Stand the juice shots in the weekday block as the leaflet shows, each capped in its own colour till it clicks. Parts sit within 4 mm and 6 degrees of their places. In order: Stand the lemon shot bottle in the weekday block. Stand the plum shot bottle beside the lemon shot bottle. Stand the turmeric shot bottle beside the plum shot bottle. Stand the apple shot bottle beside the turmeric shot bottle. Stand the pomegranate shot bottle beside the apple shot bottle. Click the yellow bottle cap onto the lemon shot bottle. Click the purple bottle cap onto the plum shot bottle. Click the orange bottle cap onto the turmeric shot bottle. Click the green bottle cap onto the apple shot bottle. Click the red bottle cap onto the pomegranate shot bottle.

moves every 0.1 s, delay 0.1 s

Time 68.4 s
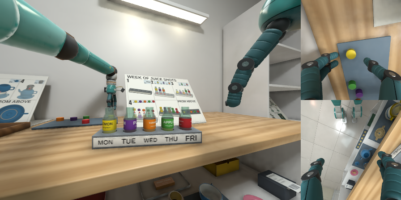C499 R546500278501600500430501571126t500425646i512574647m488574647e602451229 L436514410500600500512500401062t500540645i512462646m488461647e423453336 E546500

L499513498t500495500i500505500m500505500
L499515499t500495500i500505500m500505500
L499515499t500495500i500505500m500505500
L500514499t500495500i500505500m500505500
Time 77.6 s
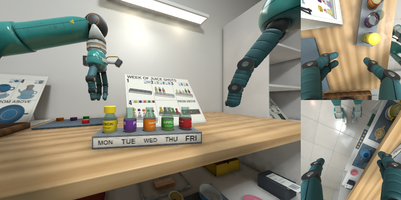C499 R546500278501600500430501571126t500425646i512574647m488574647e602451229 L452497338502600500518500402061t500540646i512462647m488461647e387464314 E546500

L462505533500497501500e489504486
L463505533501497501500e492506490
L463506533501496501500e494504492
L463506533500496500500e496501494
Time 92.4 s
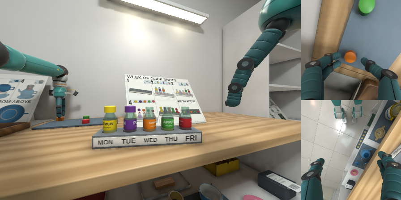C499 R546500278501600500430501571126t500425646i512574647m488574647e602451229 L373522389500600500561500420045t500532646i512470647m488470647e388469316 E546500

L500508500t500495500i500505500m500506500
L500506500t500495500i500505500m500506500
L500504500t500495500i500505500m500506500
Lt500495500i500505500m500506500
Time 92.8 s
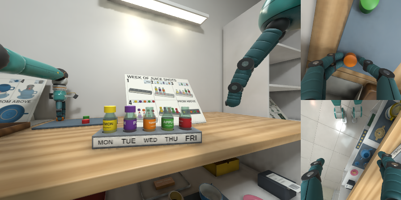C499 R546500278501600500430501571126t500425646i512574647m488574647e602451229 L373525388500600500561500420034t500526646i512475647m488476647e388470316 E546500

Lt500495500i500505500m500506500
Lt500499500i500505500m500501500
Li500505500
Lt500496499i500502499m500504499
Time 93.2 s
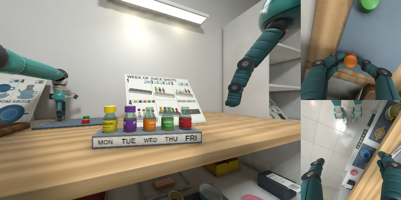C499 R546500278501600500430501571126t500425646i512574647m488574647e602451229 L373525389500600500561500420027t500523646i512480647m488479647e387470316 E546500

Lt500492498i500503499m500507498
Lt500491497
hold
L500499500t500493498i500504498
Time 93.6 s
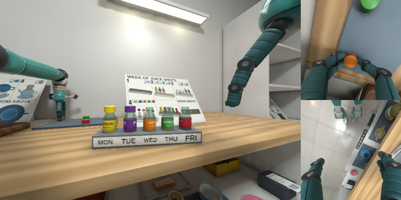C499 R546500278501600500430501571126t500425646i512574647m488574647e602451229 L373525388500600500561500420025t500522645i512480647m488480647e387470315 E546500

L500493500i500505498m500507498
L502487499
L511482495t500493498
L521480490499501500500
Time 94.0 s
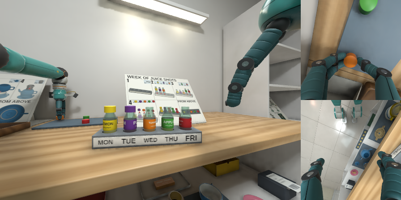C499 R546500278501600499430501571126t500425646i512574647m488574647e602451229 L373522388500600500561500420025t500522646i512480646m488480647e387469315 E546500

L533481483499502500500t500492498
L542484479500503500500
L546486476500503500500t500492497m500508497
L548488476499503500500t500491497i500506498
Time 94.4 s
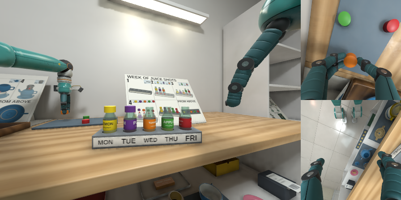C499 R546500278501600499430501571126t500425646i512574647m488574647e602451229 L387514382500600500558500419025t500522646i512480646m488480647e382467308 E546500

L549491476499503500500
L549492476499503499500
L549492475499503499500e500496499
L549492475500503499500
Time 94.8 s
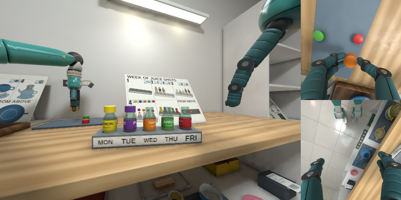C499 R546500278501600499430501571126t500425646i512574647m488574647e602451229 L410509370499600500554501416024t500522645i512481646m488480647e380467305 E546500

L549492476500503499500
L549492476499503499500
L549493476499503499500
L549492476499503499500
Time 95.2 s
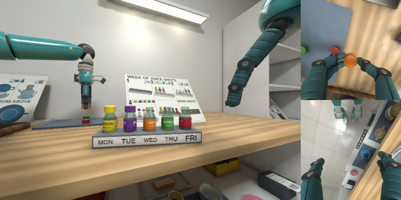C499 R546500278501600499430501571126t500425646i512574647m488574647e602451229 L429506361499600501551501414024t500522645i512481646m488480647e382466307 E546500

L548492476499503500500
L548492476500503500500e518487519
L549492476500503499500e521485520
L548492476499503499500e525486522
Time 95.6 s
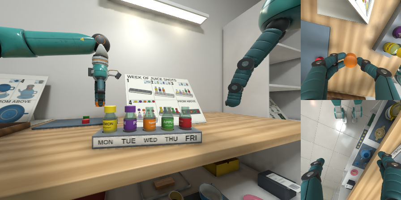C499 R546500278501600499430501571126t500425646i512574647m488574647e602451229 L451503350499600500547501412024t500522645i512481646m488480647e388462315 E546500

L548492476e529483522
L548493476500502500500e533482522
L548493476500503500500
L548492477500503499500
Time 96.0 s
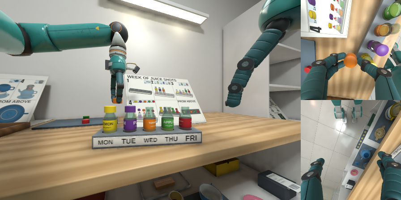C499 R546500278501600499430501571126t500425646i512574647m488574647e602451229 L475499338499600500543501410024t500522645i512481646m488480647e405453327 E546500

L543494479499503499500
L536495482499503499500
L528497486
L522499489500501500500
